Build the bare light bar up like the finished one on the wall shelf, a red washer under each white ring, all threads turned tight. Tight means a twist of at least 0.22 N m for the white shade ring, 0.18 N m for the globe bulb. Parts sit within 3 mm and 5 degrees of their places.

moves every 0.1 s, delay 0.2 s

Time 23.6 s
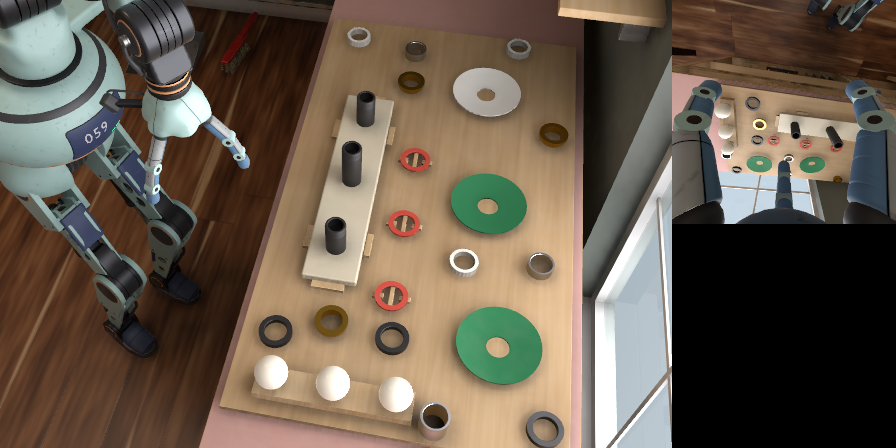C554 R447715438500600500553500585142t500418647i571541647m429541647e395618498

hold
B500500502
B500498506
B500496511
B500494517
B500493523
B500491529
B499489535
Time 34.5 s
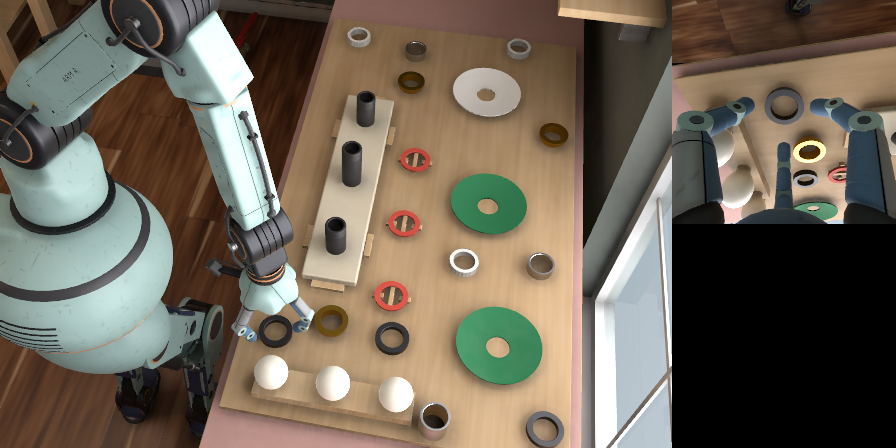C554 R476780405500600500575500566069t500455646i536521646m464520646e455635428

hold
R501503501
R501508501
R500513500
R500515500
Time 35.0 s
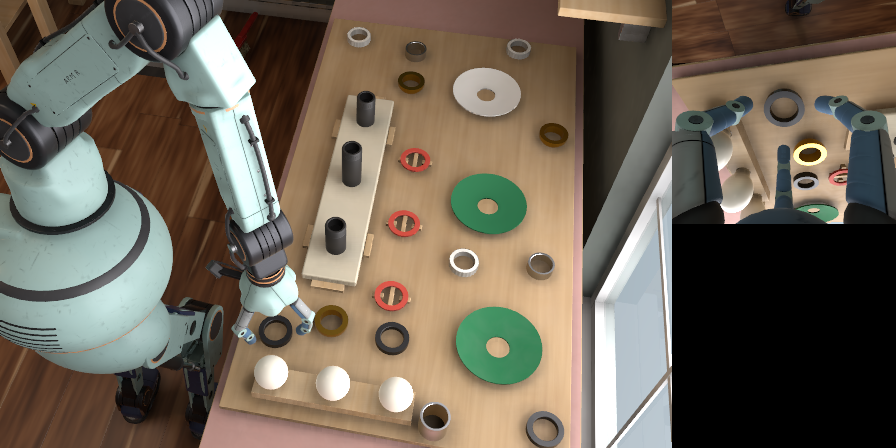C554 R476781406500600500575500566079t500452647i541524647m459524647e455636427

R500512500
R500508500
R500504500
hold
hold
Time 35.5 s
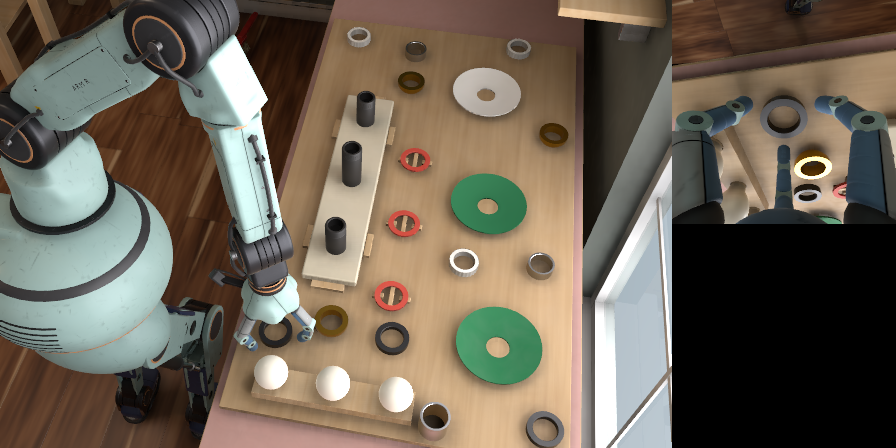C554 R476787406500600500575500566079t500452647i541524647m459524647e460641425

hold
R500501500
R500503500
R500504500
R500504500
R500500500
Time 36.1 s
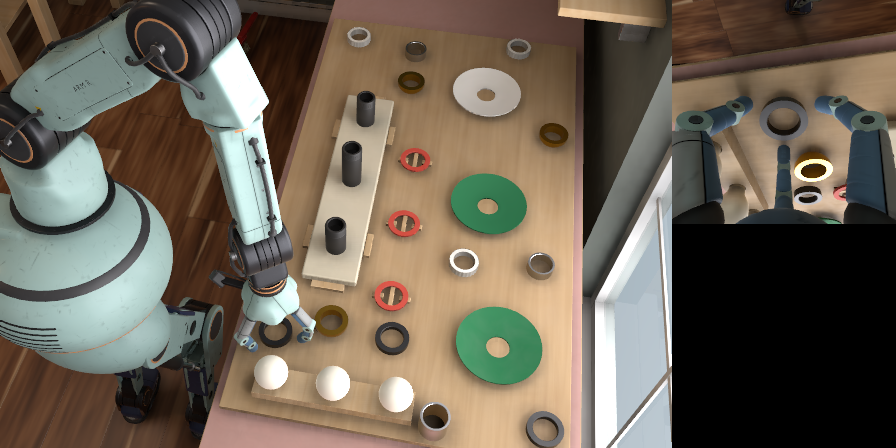C554 R476788406500600500575500566079t500452647i541524647m459524647e460642425

Ri500501500
hold
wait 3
Rt500501500i499499500m501500500
Rt500512500i490494500m511494500
R500499500
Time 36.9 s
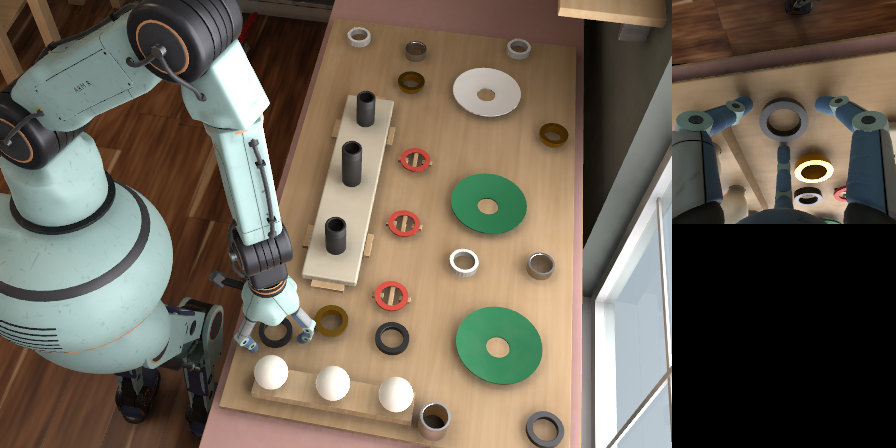C554 R476788406500600500575500566079t500452647i541524647m459524647e461642425

Rt500512500i490494500m511494500
Rt500505499i494496499m506496498
Rt500515495i481489493m519489493
Rt500518494i478487491m522487491
Ri480489492m520489492
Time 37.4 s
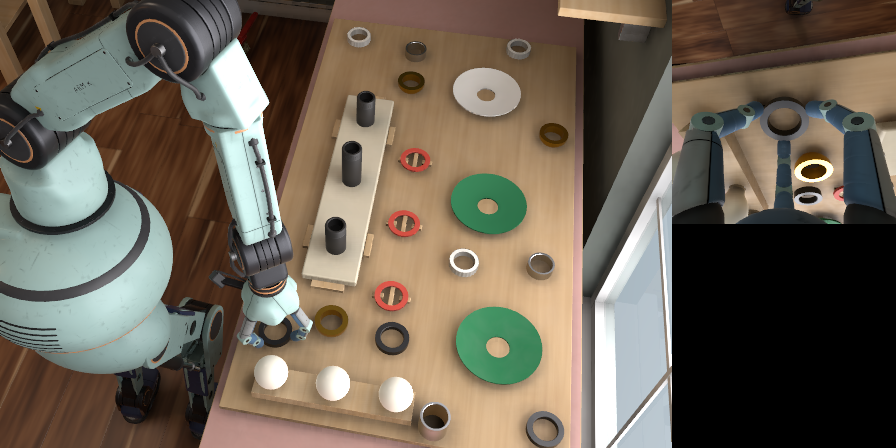C554 R476788406500600500575500566054t500465647i531518647m470517647e460642425

Rt500515495i481489493
R500499500t500514496i483490494m518490494
R500494501t500513496m517491494
R501486502i484490494
R505476506500499500500m516491494
R512469512500498500500t500512496
